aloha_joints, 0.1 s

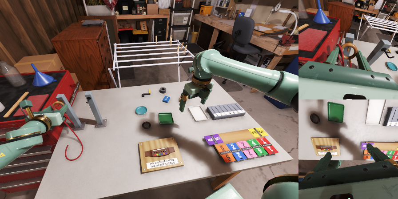R joints 65 70 -59 109 121 -118 75, 425 -380 237, 0 0 -100, 0 -100 0, 110. L joints 57 40 -69 91 8 -40 78, 669 188 225, 92 -22 -31, -25 -97 -5, 53. Torso joints 377. Base. Camera 130 -34 640, 68 -30 -67, -40 -92 0
[0.995, 0.706, -1.199, 1.586, 0.131, -0.697, 1.368, 0.48, 1.135, 1.214, -1.030, 1.898, 2.104, -2.051, 1.317, 1.00, 0.377, 0.000, 0.000, 0.000]

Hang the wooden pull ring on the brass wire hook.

[0.974, 0.687, -1.190, 1.547, 0.091, -0.669, 1.372, 0.40, 1.135, 1.214, -1.030, 1.898, 2.105, -2.051, 1.317, 1.00, 0.377, 0.000, 0.000, 0.000]
